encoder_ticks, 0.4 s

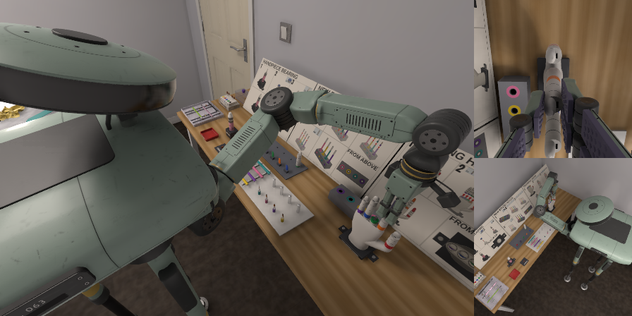R joints -13 114 77 94 65 100 10, 607 -308 207, 0 0 -100, -99 10 0, 16. Torso joints 602. Base. Camera 123 -382 723, 40 63 -67, 81 -58 -7
1898,3344,2923,3119,2785,3188,2159,16,602,0,0,2048

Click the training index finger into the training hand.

1899,3345,2921,3116,2785,3190,2160,30,603,0,0,2048
